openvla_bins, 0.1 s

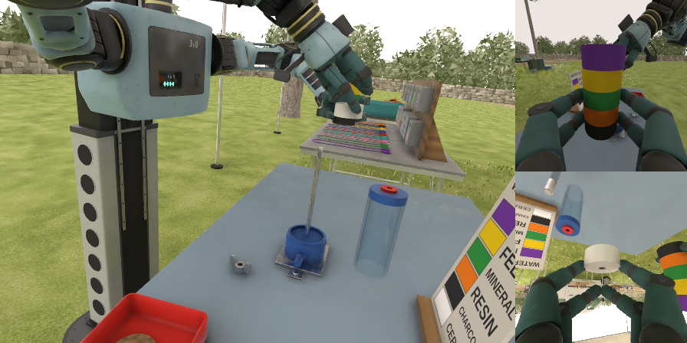R 172 -128 532, 64 71 28, -5 -33 94, 40, tips 19 -27 131, 19 29 131, -19 6 125, -19 -7 125. L 195 -139 682, -9 31 -95, -99 -12 6, 40, tips 19 29 131, 19 -28 131, -19 -28 130, -19 28 130. Base. Camera 320, 9 -94 -32

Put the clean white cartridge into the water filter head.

128 128 128 128 128 128 57 128 128 128 128 128 128 128 128 128 128 128 128 128 128 128 128 128 128 58 128 128 128 128 128 128 128 128 128 128 128 128 127 125 125
